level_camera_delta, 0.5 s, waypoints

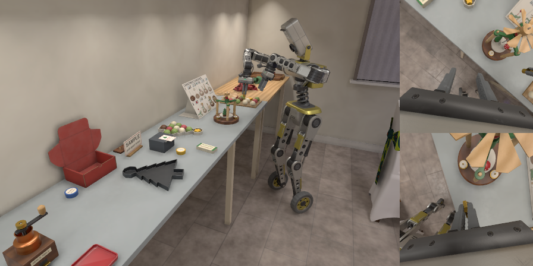R 344 578 2051, -10 98 -18, -88 0 48, 7. L 409 471 1788, -37 93 -1, -3 0 100, 48. Base. Camera 774, 0 41 91, 100 1 0

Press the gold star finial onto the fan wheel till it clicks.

R415424457500500500493 L500500500 B500500500
